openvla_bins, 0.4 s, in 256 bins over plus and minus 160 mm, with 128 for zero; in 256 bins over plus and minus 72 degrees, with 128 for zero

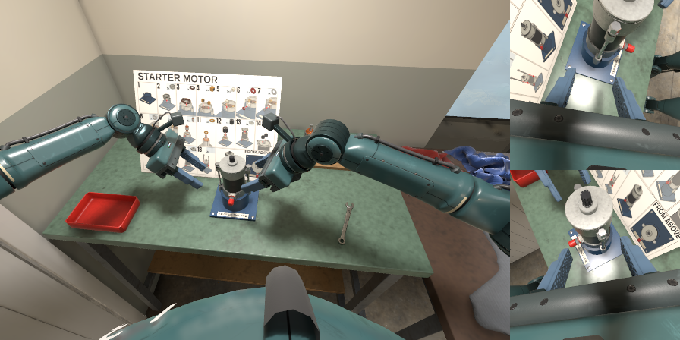R -2 13 558, -60 29 75, 40 -70 59, 70. L -144 12 607, 65 55 52, 0 69 -72, 55. Base. Head 6 46. Camera 1398, 0 -70 -72

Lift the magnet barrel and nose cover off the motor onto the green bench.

117 132 131 130 130 152 199 136 135 134 130 144 124 128 128 128 128 128 128
